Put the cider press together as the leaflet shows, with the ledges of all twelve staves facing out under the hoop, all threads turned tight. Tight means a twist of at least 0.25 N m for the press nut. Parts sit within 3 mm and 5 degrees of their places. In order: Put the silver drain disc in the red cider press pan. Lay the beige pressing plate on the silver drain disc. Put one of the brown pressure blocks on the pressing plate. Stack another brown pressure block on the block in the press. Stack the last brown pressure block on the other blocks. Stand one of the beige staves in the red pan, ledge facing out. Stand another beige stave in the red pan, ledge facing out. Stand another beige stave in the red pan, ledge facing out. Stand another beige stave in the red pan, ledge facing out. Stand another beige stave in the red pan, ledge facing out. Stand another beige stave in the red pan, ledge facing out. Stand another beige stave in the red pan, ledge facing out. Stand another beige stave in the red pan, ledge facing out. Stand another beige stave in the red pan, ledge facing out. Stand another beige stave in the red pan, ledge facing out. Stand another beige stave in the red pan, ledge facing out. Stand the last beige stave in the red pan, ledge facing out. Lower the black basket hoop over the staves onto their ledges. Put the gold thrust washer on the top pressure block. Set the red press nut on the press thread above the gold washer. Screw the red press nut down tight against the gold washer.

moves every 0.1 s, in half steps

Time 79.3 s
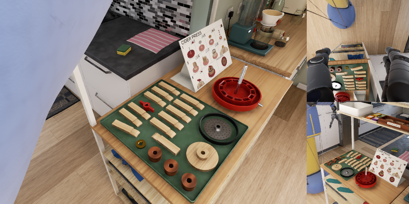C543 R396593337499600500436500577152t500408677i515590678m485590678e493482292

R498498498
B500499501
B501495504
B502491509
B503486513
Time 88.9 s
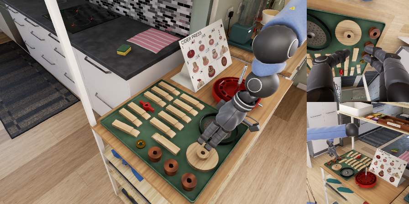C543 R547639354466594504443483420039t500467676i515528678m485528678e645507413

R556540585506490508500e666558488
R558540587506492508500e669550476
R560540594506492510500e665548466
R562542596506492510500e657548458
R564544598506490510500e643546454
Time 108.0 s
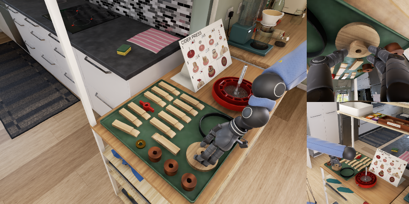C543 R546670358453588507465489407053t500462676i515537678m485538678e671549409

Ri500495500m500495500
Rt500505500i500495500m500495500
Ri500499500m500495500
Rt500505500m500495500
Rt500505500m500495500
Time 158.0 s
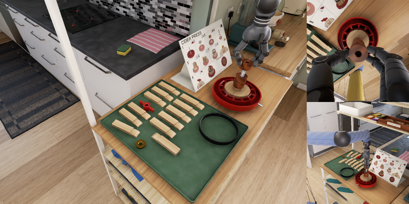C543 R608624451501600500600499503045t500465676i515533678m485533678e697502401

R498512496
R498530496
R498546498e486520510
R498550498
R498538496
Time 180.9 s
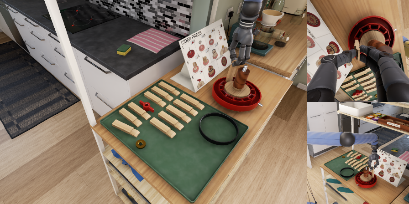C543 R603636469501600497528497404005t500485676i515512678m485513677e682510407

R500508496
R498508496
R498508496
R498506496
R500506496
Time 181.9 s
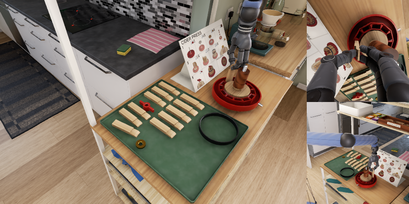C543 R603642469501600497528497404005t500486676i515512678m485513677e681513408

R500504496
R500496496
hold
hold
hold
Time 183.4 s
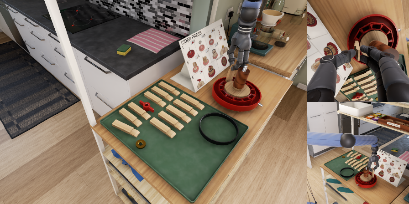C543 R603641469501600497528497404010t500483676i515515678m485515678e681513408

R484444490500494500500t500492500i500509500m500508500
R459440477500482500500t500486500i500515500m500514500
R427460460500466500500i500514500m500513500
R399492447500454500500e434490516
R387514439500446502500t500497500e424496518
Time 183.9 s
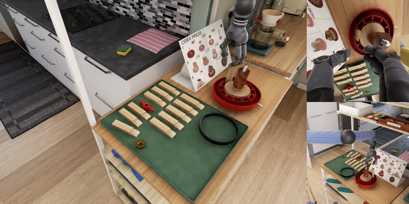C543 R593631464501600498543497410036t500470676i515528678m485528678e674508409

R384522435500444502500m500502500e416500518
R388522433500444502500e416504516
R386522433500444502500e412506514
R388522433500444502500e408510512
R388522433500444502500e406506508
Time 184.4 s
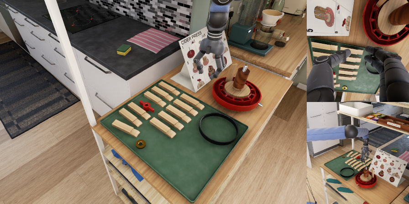C543 R563637448501600498582498442040t500468676i515530678m485530678e652507413

R388522433500446502500
R386522433500446502500
R388522433500444502500
R388522431500444502500e396510493
R388524431500444502500e388506487
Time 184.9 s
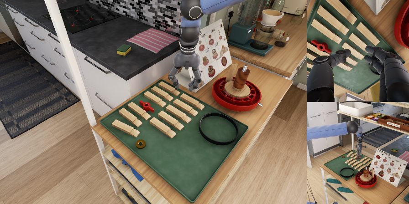C543 R533644431501600499599498490040t500468676i515530678m485531678e625508412

R388522431500444502500
R388522431500444502500
R388522431500446502500
R388524431500446502500
R388522433500444502500
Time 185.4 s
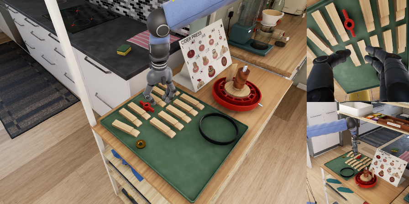C543 R501652411501600499590499544040t500468676i515530678m485531678e594510406

R390522433502444502500e383510453
R388522431502444502500
R392526433502446502500
R400532437500450502500
R425538452500462502500
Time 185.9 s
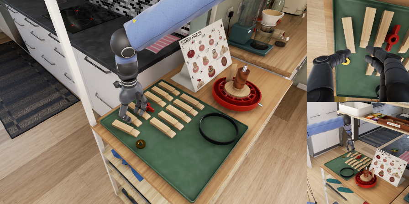C543 R475658396501600500562500579040t500468676i515530678m485531678e565514392

R459544473500480502500e461556479
R488536490502494502500e494560500
R500518498
hold
R500492500500500500500
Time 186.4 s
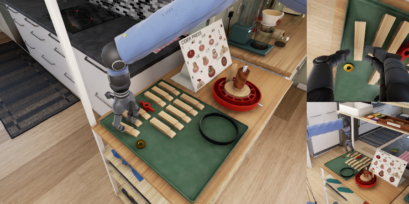C543 R467667391500600500550500586040t500468676i515530678m485531678e561522390

hold
hold
R496502494
R494506492
R496512492
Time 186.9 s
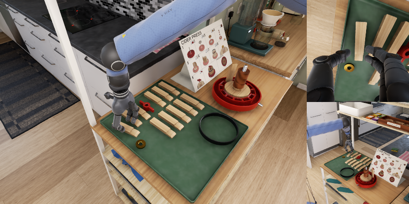C543 R466667391500600500550500587040t500468676i515530678m485531678e560523389

R498520496
R500528496
R500532496
R500526498
R500516498
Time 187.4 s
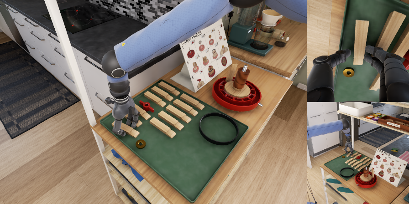C543 R466674391501600500550500586040t500468676i515530678m485531678e558528388

R500506498
R498502496
R496500494
R496500490
hold
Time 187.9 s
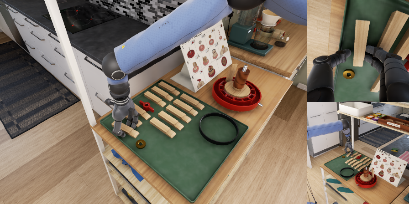C543 R466676390500600500550500586040t500468676i515531678m485531678e558529388

hold
Rt500503500i500496500m500497500
Rt500504500i500495500m500496500
hold
Rt500504500i500495500m500496500
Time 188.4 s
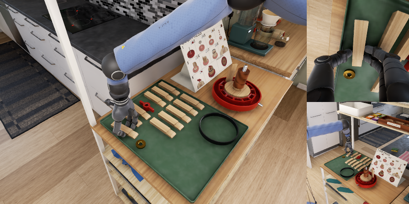C543 R466676390500600500550500586033t500472676i515527678m485527678e558529388

Ri500495500m500496500
Rt500504500i500495500m500496500
Rt500499500i500501500m500496500
Rt500505499i500496499m500497499
Rt500512496i500491497m500492497
Rt500518494i500486496m500489496
Ri500487496m500489496
Ri500486496m500488496
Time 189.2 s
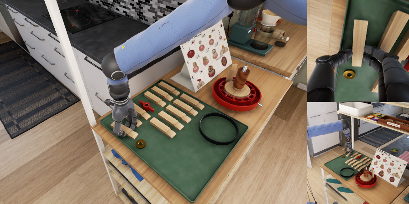C543 R466676390500600500550500586027t500475676i515524678m485523677e558529388

hold
hold
R504480498500500502500
R512460498500504504500
R538454503498518510500e561464542
R564462504494528516500e602474563
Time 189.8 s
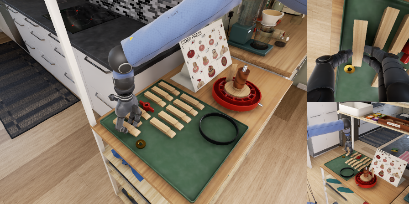C543 R471669391495600499557503582027t500475676i515524678m485523677e564524392

R578466508491534522500e634488573
R582474506489536522500
R582474506489538522500
R582480504489538522500
R582480504489538524500
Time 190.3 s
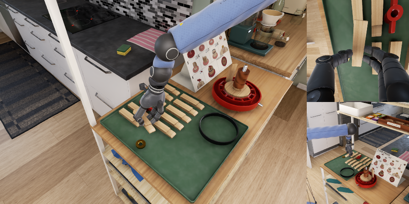C543 R491663393475597496578523558027t500475676i515524678m485523677e602523409

R586480504487538524500
R586478504485538524500
R588480504481536524500
R588482504481536524500
R588482504479536523500e668532492
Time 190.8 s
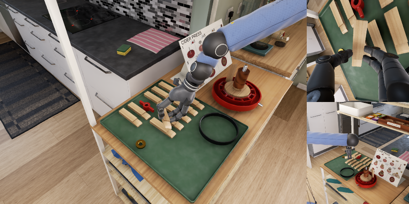C543 R514658394453588495585546525027t500475676i515524678m485523677e645530414

R588482504477536525500e667532480
R588482504475536525500
R590482504473536525500
R594486504469534525500
R598486504467534527500
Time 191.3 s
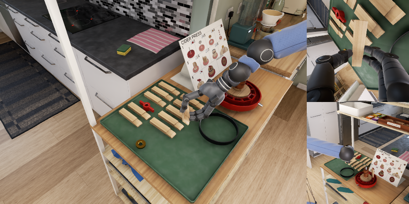C543 R537653396434575494574565485027t500475676i515524678m485523677e688539406

R602484505465534529500e654524428
R606486507461534531500
R612486507455534533500
R620488509451534535500
R626490511447532535500
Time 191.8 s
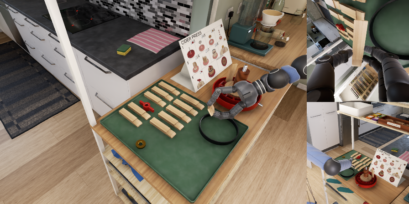C543 R566649399414551494544566439027t500475676i515524678m485523677e726543385

R626496515443528537500
R624506521439524537500e559504443
R623516525437520536500
R613520527441516537500
R601524525445514533500
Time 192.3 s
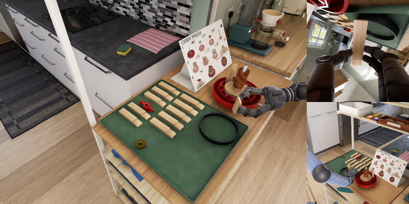C543 R597651406402519493512532406027t500475676i515524678m485523677e742545370

R589526524449510531500
R578534518455508527500
R562540514465506521500
R534540505480504514500
R508534498
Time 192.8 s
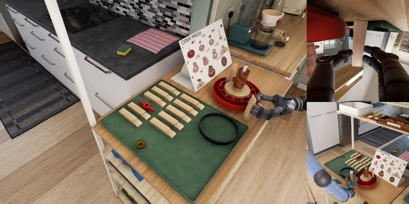C543 R614659410400500496504504400027t500475676i515524678m485523677e739557369

R494520496
R494506496
hold
hold
R500496498
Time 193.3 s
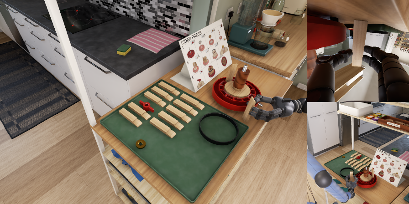C543 R613661410400499496504504400027t500475676i515524678m485523677e738560370

hold
hold
R496498496
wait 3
Rt500514495i500489496m500490497
Rt500506498i500495499m500496499
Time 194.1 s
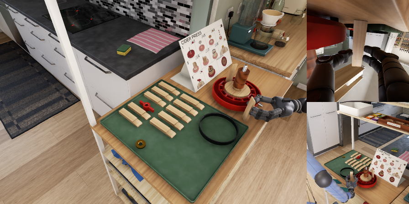C543 R613661410400500496504504400027t500475676i515524678m485523677e738560370

Rt500499500i500501500m500501500
Rt500498500i500502500m500502500
Rt500497500i500503500m500503500
Rt500497500i500504500m500504500
Rt500495500i500505500m500505500
Rm500504500
Rm500503500
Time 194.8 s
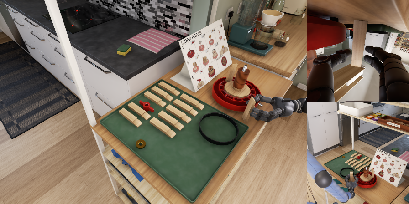C543 R613661410400500496504504400041t500467676i515531678m485530678e738560370

hold
R500496498
R514494498
R532492499
R546472497492508492500
R546450497482518482500
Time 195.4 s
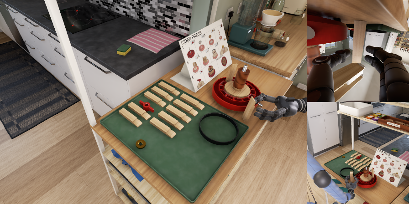C543 R619659411400501498502501400042t500467676i515531678m485531678e742556367

R534430495475526473500
R514424492471530469500
R502420492467534465500
R498418494465536461500
R496424494463536461500t500507500i500491500m500492500
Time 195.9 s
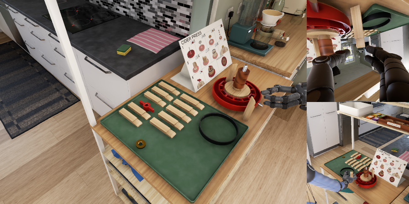C543 R623641410408531522471478407042t500467676i515531678m485531678e760528347

R492436494463536461500t500511500i500488500m500489500
R484456496463536459500t500507500i500494500m500493500
R474476495463536459500t500504499i500496499m500497499
R468492497463536461500t500502500i500497500m500497500
R468496499465534463500t500503499i500496499m500497499
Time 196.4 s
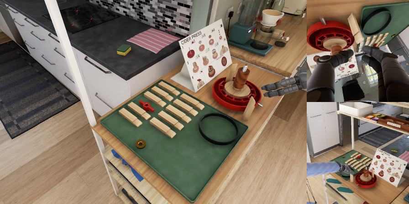C543 R619633410434568532434467433023t500477676i515521678m485522677e763522342

R470498499467534463500t500509497i500492497m500493498
R470498499467532463500t500501501i500499500m500499501
R468500497469532465500t500502500i500498500m500498500
R470504499469532465500t500497502i500503502m500502501
R472510499467532465500
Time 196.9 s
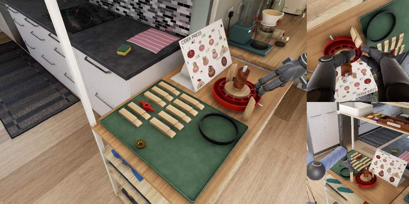C543 R614634410466591524410476464015t500481676i515517677m485518677e746535366

R472516499467532463500m500501501e373544621
R474522497465534463500e365534613
R476522497469530465500e374514597
R482518496477522473500e400484572
R488510496484514482500e435472546
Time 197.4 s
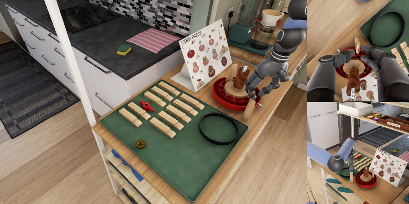C543 R609639410496600503400496493018t500479676i515519678m485520678e717540391

Re469482521
hold
hold
hold
R496498498500502500500
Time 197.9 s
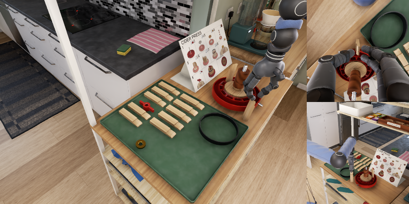C543 R609640410500600500400500496018t500479676i515519678m485520678e713537394

R496498498
R498500498500502500500
R500502500500504500500e500492500
R502510500e500490500
R500516498e496492502
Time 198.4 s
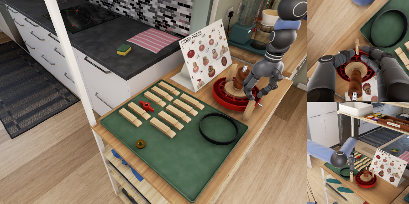C543 R609641411500600500400500498018t500479676i515519678m485520678e712536395

R500524496e496494502
R500528496e498488502
R500524496e498486502
R500518498e496492502
R500508498e500494500
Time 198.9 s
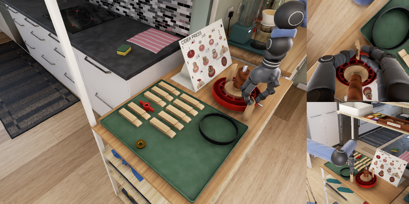C543 R609648410500600500400500498018t500479676i515519678m485519678e711533396

Re502500498
hold
hold
hold
Rt500504500i500495500m500495500
hold
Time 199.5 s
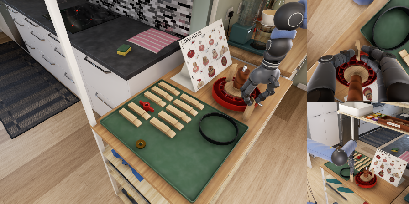C543 R609649410500600500400500498016t500480676i515518678m485519678e711533396

Rt500505500i500495500m500494500
Rt500505500i500495500m500494500
Ri500495500m500494500
Rt500501499i500498499m500498499
Rt500507497i500495497m500495497
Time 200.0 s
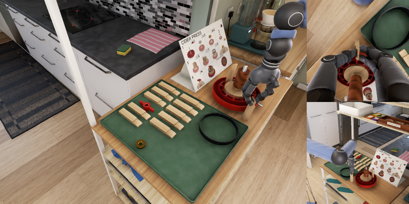C543 R609648410500600500400500498007t500483677i515513679m485513679e711533396

Rt500513494i500491495m500491495
Rt500515493i500490495m500489495
Rt500514494i500490496
hold
hold
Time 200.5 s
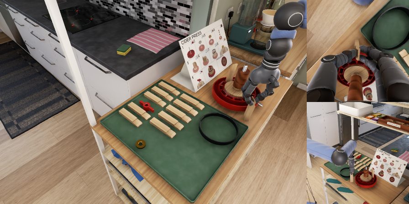C543 R609649410500600500400500498005t500485676i515513678m485512678e711533396

R502474496500496500500i500489496e504482498
R510448496500488500500e514460494
R530422499500466500500e539454479
R550412509498446500500e557466465
R557418547498438500500e547472469
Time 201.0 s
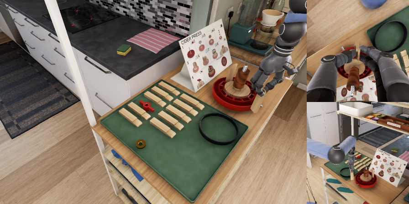C543 R615635411499600500403499476005t500485676i515512678m485512678e718524392

R550434585498442500500
R535448613498448498500
R525464621498452498500
R515466626500454500500
R511470626500454500500e459478525
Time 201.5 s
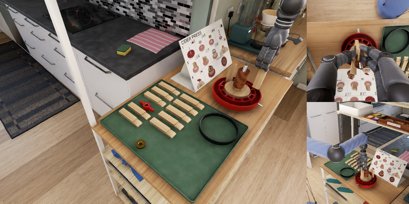C543 R624622443499600497427497431005t500485676i515512678m485512678e718520391

R499482620500450500500e437454534
R483498616502444500500e415434542
R459522601502438500500e399446548
R444546579502436500500e395476547
R445556543502454500500e419506536
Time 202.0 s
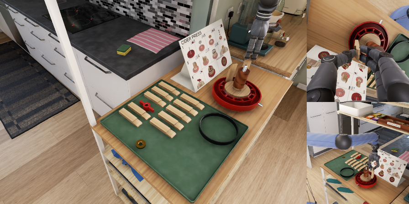C543 R616628469500600495471495404005t500485676i515512678m485512678e696508402

R458546513504480500500e453516521
R478524495
hold
hold
hold
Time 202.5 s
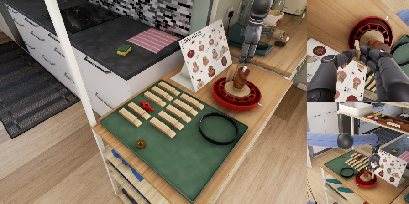C543 R613632469500600497475497403005t500485676i515512678m485512678e690510404

hold
hold
R498498498500498500500
R500502498
R500506498
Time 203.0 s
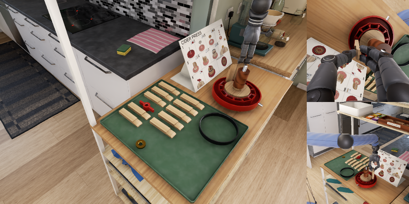C543 R612634470500600497476497403005t500485676i515512678m485512678e690510405

R500506496500498500500
R498506496
R498506498
R498508498
R498506496
